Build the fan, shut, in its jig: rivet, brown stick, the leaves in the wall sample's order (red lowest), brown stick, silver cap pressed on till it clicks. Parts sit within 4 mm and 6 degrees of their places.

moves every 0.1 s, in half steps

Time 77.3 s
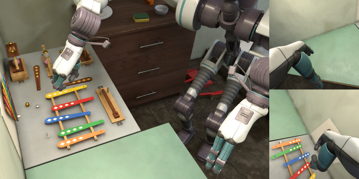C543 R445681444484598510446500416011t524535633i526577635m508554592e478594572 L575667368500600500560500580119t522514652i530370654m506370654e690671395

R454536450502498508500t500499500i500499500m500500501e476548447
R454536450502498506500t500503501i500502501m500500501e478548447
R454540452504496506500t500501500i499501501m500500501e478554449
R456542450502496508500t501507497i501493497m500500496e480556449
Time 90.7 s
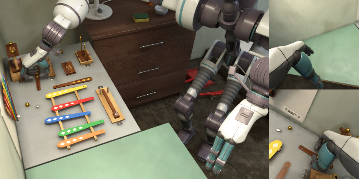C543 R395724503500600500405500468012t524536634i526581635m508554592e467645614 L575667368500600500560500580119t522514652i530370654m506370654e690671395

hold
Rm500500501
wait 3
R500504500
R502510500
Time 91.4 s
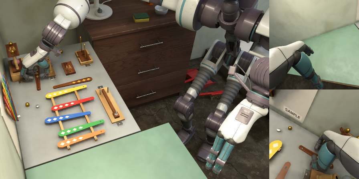C543 R395725502500600500405500468012t524535634i526581635m508554593e467645614 L575667368500600500560500580119t522514652i530370654m506370654e690671395

R502518500498500498500
R500526502
R498524502
R498518504500502500500
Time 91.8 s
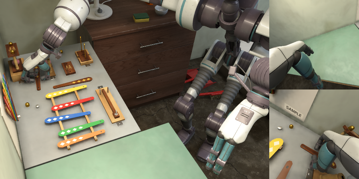C543 R395729502500600500405500468012t524535634i526581635m508554593e467646613 L575667368500600500560500580119t522514652i530370654m506370654e690671395

R500510504
R500508504
Rm500500499
Rt500503500i500497501
Rt500505500i500496501
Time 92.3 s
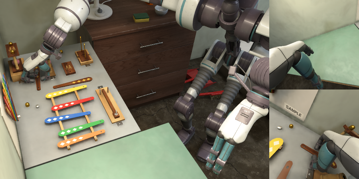C543 R395729502500600499405499468012t524536634i526581635m508554593e467646613 L575667368500600500560500580119t522514652i530370654m506370654e690671395

Ri500496501
Ri500496501m500500501
Ri500496501
Rt501498499i500500501
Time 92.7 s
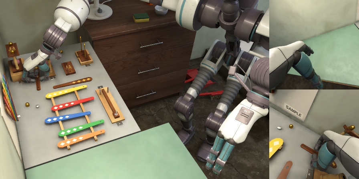C543 R395729502500600499405499468006t524539634i526577635m508554593e467646613 L575667368500600500560500580119t522514652i530370654m506370654e690671395

Rt501500498i500499499m500500498
Rt501504498i501496498m501499496
hold
Rm500500496
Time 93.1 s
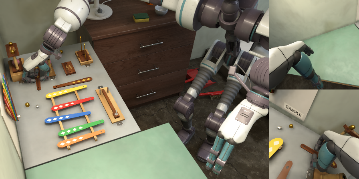C543 R395729502500600499405500468006t524539633i527576634m509554590e467646613 L575667368500600500560500580119t522514652i530370654m506370654e690671395

Rm500500496
Rm500500496
Rm500500496
R498498504
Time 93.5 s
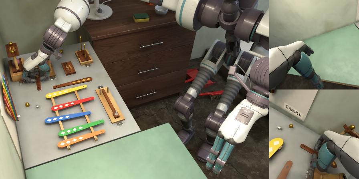C543 R395729502500600499405500468006t525539633i527576634m508554585e467646613 L575667368500600500560500580119t522514652i530370654m506370654e690671395

R498482504m500500496
R498456502e505500514
R500424500i500496499m501501497
R506408496t500503499i500497500m500502498
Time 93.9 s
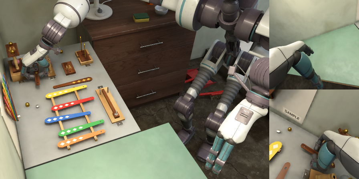C543 R395723503500600499405500469006t524539633i527576635m508554581e467645615 L575667368500600500560500580119t522514652i530370654m506370654e690671395

R516400491t500502499i500498500m500501501
R531402485m500500503
R549404474502498500500m500499504
R570418465502496500500e500480492
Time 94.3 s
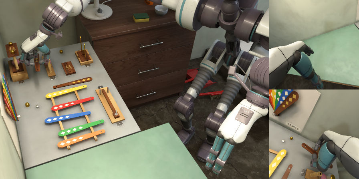C543 R401699499500600499405499468006t524539633i526576636m509555583e468640617 L575667368500600500560500580119t522514652i530370654m506370654e690671395

R588440456502496500500t500503499i500497499m500500501e497484486
R596466452502496500500m500501499
R600486449502496498500i501496498m500501498
R600498449502496498500t501504498m500501497
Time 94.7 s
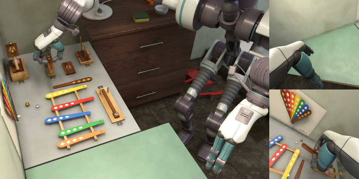C543 R418690491499600500406499466006t524539633i526576636m509555583e468637613 L575667368500600500560500580119t522514652i530370654m506370654e690671395

R600502451502496498500m500500497
R602502451502496500500t501505498i501495498e492478460
R602500449502496500500m500500498e492476452
R600502449502496498500e492476446
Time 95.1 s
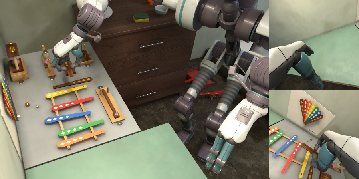C543 R440690481499600501407499463006t525539633i527576635m509555580e466632605 L575667368500600500560500580119t522514652i530370654m506370654e690671395

R600506449502496498500e491476442
R600520451
R600542451502496500500
R596560452
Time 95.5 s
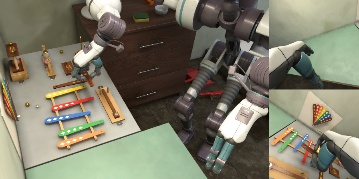C543 R462693470499600502408500461007t525539633i527576636m509556579e465626591 L575667368500600500560500580119t522514652i530370654m506370654e690671396

R590572454502496500500e492498416
R576576462e493510424
R561576473500496498500
R539560482
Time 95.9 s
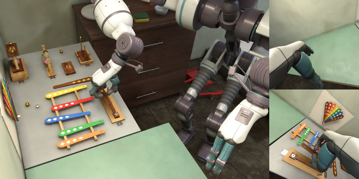C543 R481711461499600504409500458007t525539633i527576636m509556579e464627574 L575667368500600500560500580119t522514652i530370654m506370654e690671395

R520540491
R506520498i500496498
R502508500t500503499i500497499m500500502
R500504500m500499504
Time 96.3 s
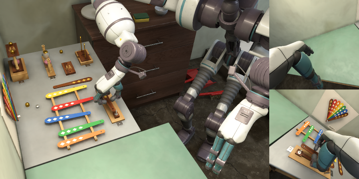C543 R484717460499600503409500458007t524539633i526576636m509556579e463629570 L575667368500600500560500580119t522514652i530370654m506370654e690671395

Rm500499504
Rm500500504
hold
hold
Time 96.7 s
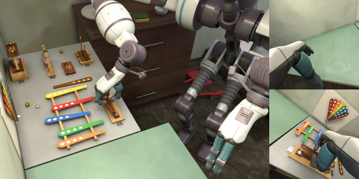C543 R484717460499600503409501458006t524539633i526576636m509555584e463629570 L575667368500600500560500580119t522514652i530370654m506370654e690671395

hold
R502500502
R504498502500502502500
R508498502502502504500
R510500502502502504500
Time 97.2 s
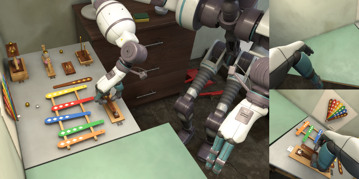C543 R485717460498600504409499459006t524539633i526576636m509555584e464628569 L575667368500600500560500580119t522514652i530370654m506370654e690671395

R512500501504502504500
R512500503504502504500
R510498502502500504500
R506498502502500504500
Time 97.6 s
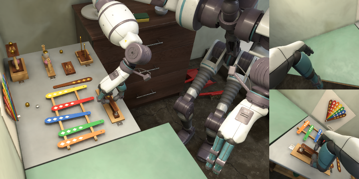C543 R487717460495600506409498460006t524539633i526576636m509555585e464627566 L575667368500600500560500580119t522514652i530370654m506370654e690671395

R504500502
R502504500
R500508500
R500510500
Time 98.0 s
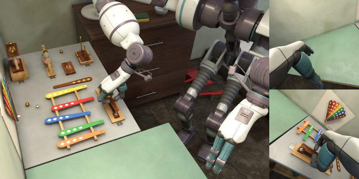C543 R487717461494600506408497460006t524539633i526576636m509555585e464627565 L575667368500600500560500580119t522514652i530370654m506370654e690671395

R500510500
R500512500
R500512500
R500512500
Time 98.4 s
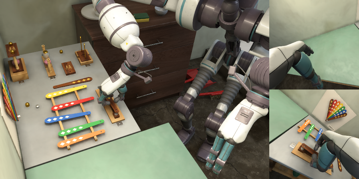C543 R487720461494600507409497460006t524539633i526576636m509555585e464628564 L575667368500600500560500580119t522514652i530370654m506370654e690671395

R500510500
R500510500e498510498
R500510500e498512498
R500512500
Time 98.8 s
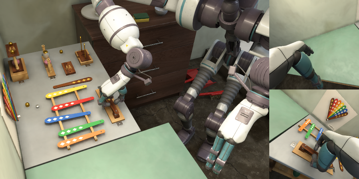C543 R487722461494600506408497460006t524539633i526576636m509555585e464629564 L575667368500600500560500580119t522514652i530370654m506370654e690671395

R500512500
R500508500
hold
hold
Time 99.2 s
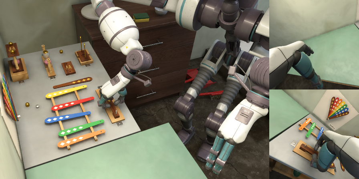C543 R487724461494600506408497460006t524539633i526576636m509555585e463630563 L575667368500600500560500580119t522514652i530370654m506370654e690671395

hold
Rt500501500i500499499
Rt500501500i500499500
Rt500499500i500501500
hold
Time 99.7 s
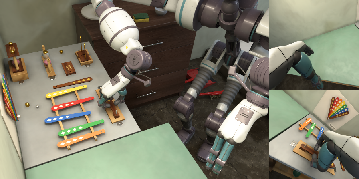C543 R487724461494600506408497460007t524539634i526576636m509555585e463630563 L575667368500600500560500580119t522514652i530370654m506370654e690671395

Rt500498500i500502500
Rt500496500i499505500m500499504
Rm500499506
Rt500498500m500500506
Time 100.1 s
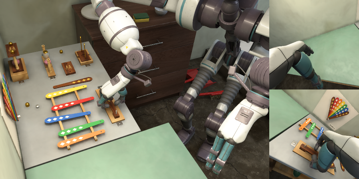C543 R487724461494600506408497460012t524535633i526580636m509554588e463630563 L575667368500600500560500580119t522514652i530370654m506370654e690671395

Rm500500504
hold
hold
Rm500500501
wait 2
R500490500
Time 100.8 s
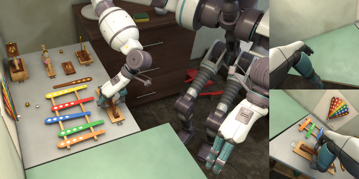C543 R487724461494600506408497460013t524534633i526581636m509554593e463630563 L575667368500600500560500580119t522514652i530370654m506370654e690671395

R500480500t500502500i500499500
R496466500500496500500t500502499i500498499
R490462500500490500500t501504498i501496498m500500497
R480470503498478498500t500499500i500499500m500501500
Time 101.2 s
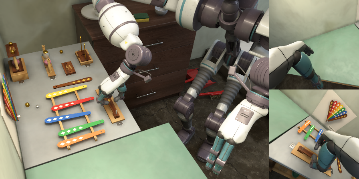C543 R486717461494600506410497457010t524537633i526579635m509554592e464627567 L575667368500600500560500580119t522514652i530370654m506370654e690671395

R470486505498466498500t500501500i500498500m500500499
R458496506498454496500t500499501i500501501m500500502
R450500506498446496500i500501500e497532598
R446502508498442496500e501534598
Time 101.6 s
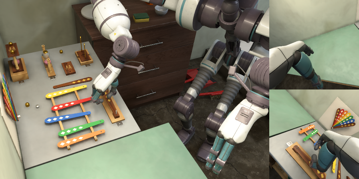C543 R479715461494600504428498431010t524537633i526579635m509554593e463631584 L575667368500600500560500580119t522514652i530370654m506370654e690671395

R444502509498440496500e504530590
R446502506498440494500e507522572
R446502506498440494500e508508554
R448500506498444494500
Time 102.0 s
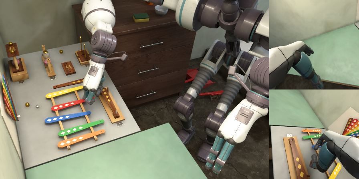C543 R467716463495600501465500406010t524536633i526580635m509554593e464634598 L575667368500600500560500580119t522514652i530370654m506370654e690671395

R452498504498450496500
R456502504500452496500
R456500504500454496500
R456500504500454496500e494530496
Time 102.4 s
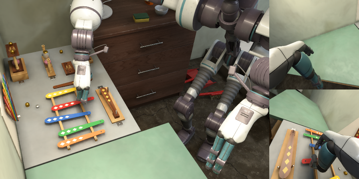C543 R459716464497600500496500400010t524536633i526580635m509554593e464636600 L575667368500600500560500580119t522514652i530370654m506370654e690671395

R456506504502452496500e491536486
R456512504502450496500e489534470
R464516502500458498500e490526466
R474520501500470498500e493518472
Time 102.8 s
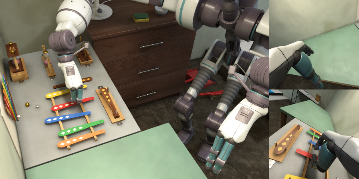C543 R449717464500600499534499406010t524536633i526580635m509554593e463643595 L575667368500600500560500580119t522514652i530370654m506370654e691671396

R486520503502482500500e495514480
R494510500500492500500e500500490
R498506502e500496498
hold
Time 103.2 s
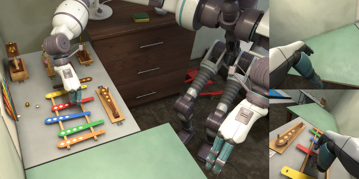C543 R447720465500600499541499409010t524536633i526580635m509554593e462644593 L575667368500600500560500580119t522514652i530370654m506370654e690671395

R500502500
hold
hold
hold
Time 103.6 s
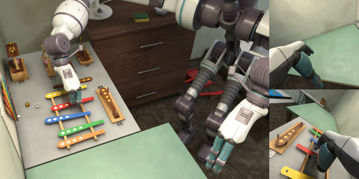C543 R447721465500600500541500409010t524536633i526580635m509554593e462644593 L575667368500600500560500580119t522514652i530370654m506370654e690671395

hold
hold
R500504500
R500508500500500502500
R500516500
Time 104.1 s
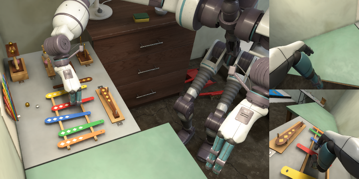C543 R447722465499600500541500409010t524536633i526580635m509554593e462644593 L575667368500600500560500580119t522514652i530370654m506370654e690671395

R502522500
R502520500
R500514500
hold
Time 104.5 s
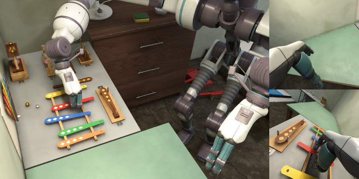C543 R447725465499600500541500409010t524536633i526580635m509554593e462645592 L575667368500600500560500580119t522514652i530370654m506370654e690671395

R500502500
Rt500502500i500498500
Rt500505500i501495500
hold
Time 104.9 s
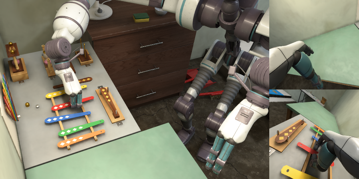C543 R447725465499600500541500409007t524539633i527577636m509554593e462645592 L575667368500600500560500580119t522514652i530370654m506370654e690671395

Ri501495500
Rt500500499i500498499m500500499
Rt500502498i500497498m500500496
Rt500503498
Rt500505498i500496498m500500496
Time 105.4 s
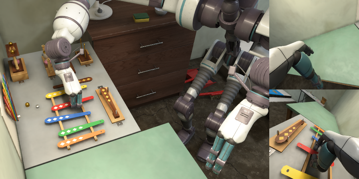C543 R447725465499600500541500409007t524538633i527576635m509554590e462645592 L575667368500600500560500580119t522514652i530370654m506370654e690671395

Rm500500496
Rm500500496
Rm500500496
R500498500
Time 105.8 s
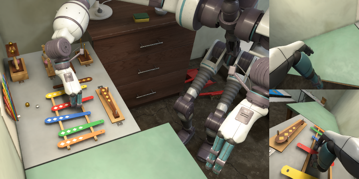C543 R447725465499600500541500409007t524538633i526576635m509554585e462645592 L575667368500600500560500580119t522514652i530370654m506370654e690671395

R500482500t501505498m500500496
R502462500
R506432500500506500500m500500496
R512410499500514500500
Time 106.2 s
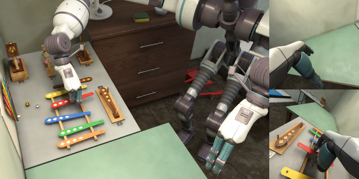C543 R447718465499600500540500408007t524538633i526576635m509555581e462642594 L575667368500600500560500580119t522514652i530370654m506370654e690671395

R522400497500528502500m500501498e509468530
R530408497500538502500
R538436496500548500500
R542464498500554500500
